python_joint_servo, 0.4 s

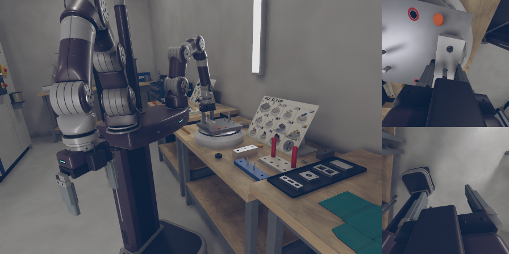R joints 54 17 19 107 0 37 -54, 269 -479 255, 0 0 -100, 0 -100 0, 94. L joints 86 16 44 105 1 16 -124, 82 491 142, 0 0 -100, -61 -79 0, 48. Torso joints 729. Base. Camera 685 -720 537, -50 81 -30, 86 50 -6
right.servo_j([0.948, 0.290, 0.334, 1.867, 0.000, 0.652, -0.948])
right.gripper.move(0.094)
left.servo_j([1.502, 0.271, 0.761, 1.837, 0.012, 0.271, -2.167])
left.gripper.move(0.048)
torso.move(0.729)
base.move(0.000, 0.000, 0.000)

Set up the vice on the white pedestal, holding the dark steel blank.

left.servo_j([1.501, 0.274, 0.764, 1.837, 0.011, 0.266, -2.164])
left.gripper.move(0.063)
